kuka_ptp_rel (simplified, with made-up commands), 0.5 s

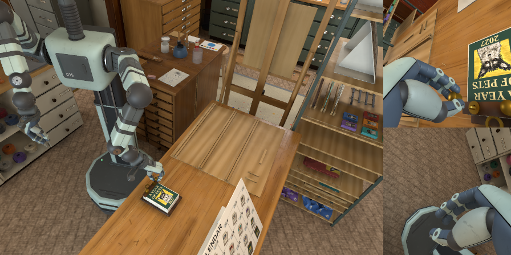R joints 147 -13 26 117 11 -31 113, 405 -44 263, 0 51 -86, 1 -86 -51, 14, tips 12 25 105, 20 52 105, 6 52 105, -8 34 55. L joints 102 33 27 97 69 4 78, 388 418 89, 0 0 -100, 31 -95 0, 8, tips 13 -27 104, 20 -47 105, 5 -49 105, -8 -36 47. Torso joints 821. Base. Camera 986 643 1048, -70 -9 -71, -17 98 4

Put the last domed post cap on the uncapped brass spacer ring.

R: PTP_REL {A1 -0.07, A2 0.04, A3 -0.11, A4 -0.05, A5 -0.03, A6 0.00, A7 -0.10}
R: GRIP(14.7)
L: PTP_REL {A1 -0.48, A2 -0.33, A3 0.04, A4 -0.63, A5 -0.21, A6 -0.13, A7 -0.09}
L: GRIP(0.0)
L: SET_thumb({thumb_x -1.1, thumb_y 3.0, thumb_z 1.0})
L: SET_index({index_x 0.7, index_y -1.2, index_z 1.1})
L: SET_middle({middle_x 0.0, middle_y -1.0, middle_z 1.0})
